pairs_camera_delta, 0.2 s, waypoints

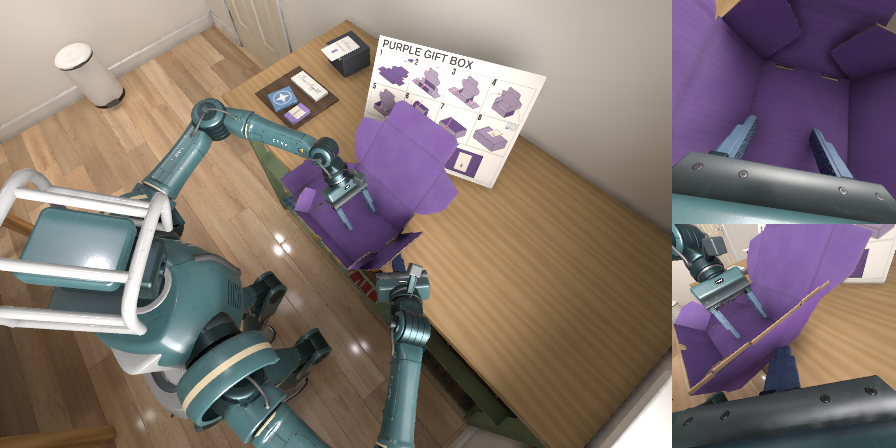R 148 81 827, 2 -58 81, 99 -8 -8, 0. L 66 -22 947, 46 75 48, -77 60 -20, 74. Base. Camera 1698, -11 -45 -89

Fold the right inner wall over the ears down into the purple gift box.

R: position x=+32 y=+19 z=-7 rotation rx=+0.4 ry=+1.6 rz=+3.1 | L: position x=-2 y=-9 z=-18 rotation rx=-3.8 ry=+3.2 rz=-0.6 grip=+36 | base forward=+0 left=+0 turn_left=+0.0
